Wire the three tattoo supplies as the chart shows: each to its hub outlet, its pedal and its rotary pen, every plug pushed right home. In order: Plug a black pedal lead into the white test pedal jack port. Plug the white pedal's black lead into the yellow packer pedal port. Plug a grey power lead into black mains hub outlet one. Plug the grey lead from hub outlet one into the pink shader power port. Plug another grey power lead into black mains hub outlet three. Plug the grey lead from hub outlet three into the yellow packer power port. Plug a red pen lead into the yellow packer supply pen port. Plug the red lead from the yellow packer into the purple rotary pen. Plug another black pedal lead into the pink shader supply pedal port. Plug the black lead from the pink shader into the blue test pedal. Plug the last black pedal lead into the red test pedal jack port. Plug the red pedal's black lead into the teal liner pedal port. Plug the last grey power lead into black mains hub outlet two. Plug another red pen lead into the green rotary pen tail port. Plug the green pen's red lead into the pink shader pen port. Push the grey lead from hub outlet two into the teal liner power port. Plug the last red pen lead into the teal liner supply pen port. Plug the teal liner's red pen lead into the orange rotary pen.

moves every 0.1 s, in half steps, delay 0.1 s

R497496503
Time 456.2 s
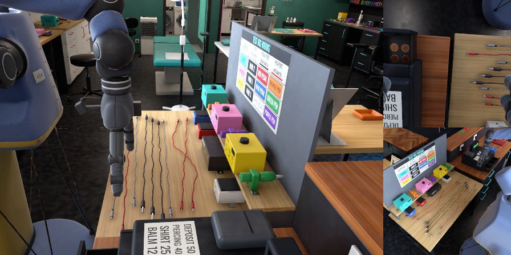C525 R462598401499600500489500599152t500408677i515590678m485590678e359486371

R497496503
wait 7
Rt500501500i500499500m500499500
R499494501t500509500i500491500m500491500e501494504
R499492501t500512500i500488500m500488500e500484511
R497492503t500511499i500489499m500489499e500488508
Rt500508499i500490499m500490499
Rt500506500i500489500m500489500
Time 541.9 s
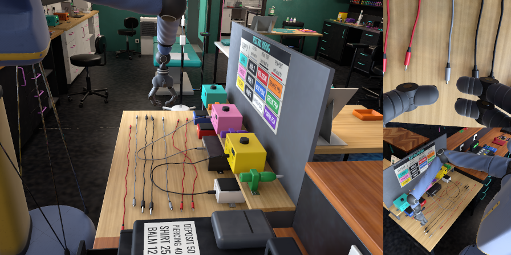C525 R467656640500600500401500488020t500478658i515521660m485521660e479517545

R497556492t500502500i500498500m500498500
R497570489500502500500t500503499i500498499m500498499
R497568489t500505498i500496499m500496499
R498556493t500499501i500501501m500501501e490536502
R499540499501500499500t500501500i500499500m500499500e493524504
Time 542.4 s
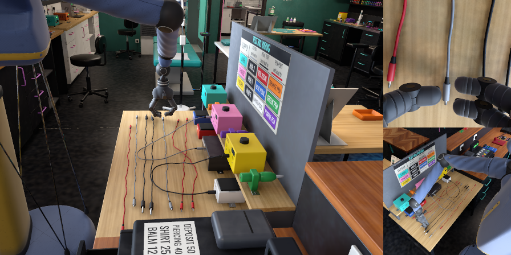C525 R467672637500600500401500489013t500482657i515518659m485518659e477528546

R497528500t500498502i500501501m500501501
R497514500t500499501
hold
hold
R499496501t500504501i500497501m500496501
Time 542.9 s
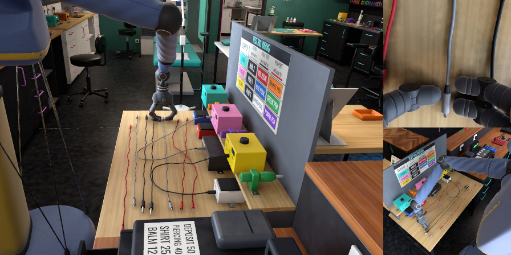C525 R467676637500600500401500489015t500481658i515518660m485518660e476530546

R499492501i500496501
Rt500505500i500495500m500495500
Rt500504500i500495500m500494500
R497496500t500504500i500495500m500495500
Rt500499500i500495500m500498500
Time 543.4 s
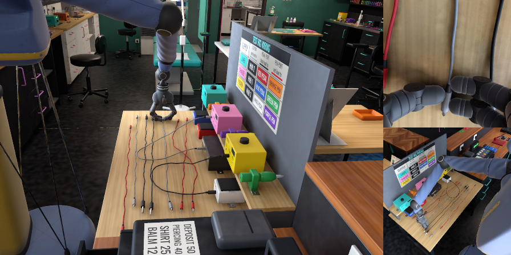C525 R467675637500600500401500489003t500486660i515512661m485512661e476530546

Ri500494499m500500499
Rt500504497i500497498m500496498
hold
hold
Ri500498498m500496498
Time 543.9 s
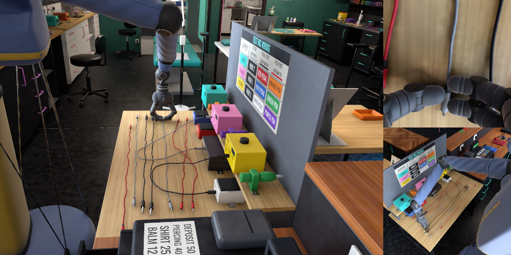C525 R467675637500600500401500489002t500486659i515510660m485511660e476530546

R497496500t500505497m500495498
R500480497500502500500i500497498
R501460493500506500500t500506497
R504434479500516500500
R505418463500528500500t500507496i500496498m500494497
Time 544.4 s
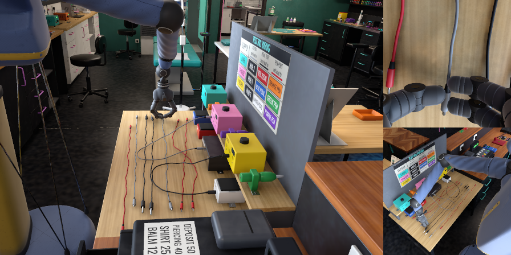C525 R468665634500600501400500498002t500486659i515510660m485511661e478526542

R511406449500534500500e517450430
R513406440501536501500t500508495i500495497m500493496e516446423
R517416430500538503500
R520432419499540501500
R524450406499540501500t500509495i500494497m500491496
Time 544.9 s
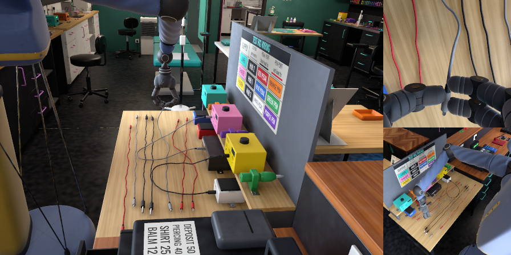C525 R473644615501600502405500532001t500487659i515510660m485511661e482513519

R525468399499538501500
R527478392499538501500t500510494i500493496m500491495e488488391
R527482392500536500500e484484393
R528482393500536500500t500511493i500492495m500490494
R527482395500536500500
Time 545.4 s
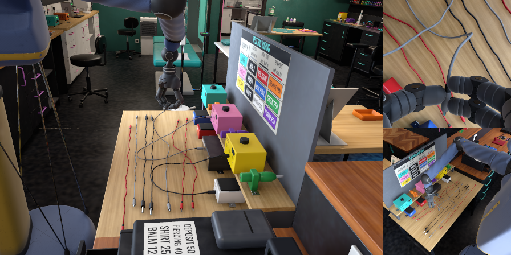C525 R482639587501600502422500562001t500487659i515509660m485511661e478509489

R527482392500536500500t500512492i500491495m500489494
R528484393500536500500e466490400
R527484395500536500500e463486403
R527482395500536500500t500514491i500490494m500488493e460486409
R527482392499536501500e456488407
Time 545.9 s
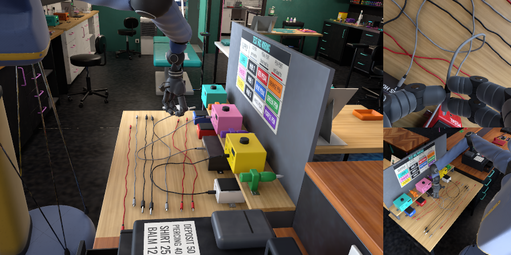C525 R489635560502600502444499583001t500487659i515509660m485511661e469506462

R528482393500536500500e453490413
R528482393500536500500e451492416
R528486396500536500500e452494426
R531504402499534499500e455502434
R533528412499532499500e464512451
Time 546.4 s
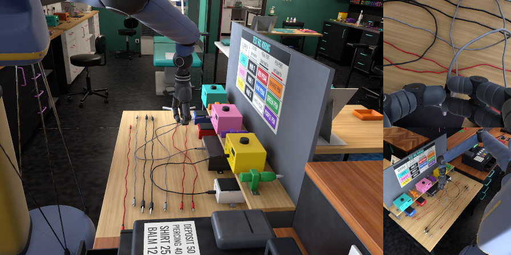C525 R498634529502600501477499597001t500487659i515509660m485511661e456503440

R529558439499522499500e483524480
R526582464499514499500e500536506
R521594487e510544521
R518596501e513548527
R516594507e518550536
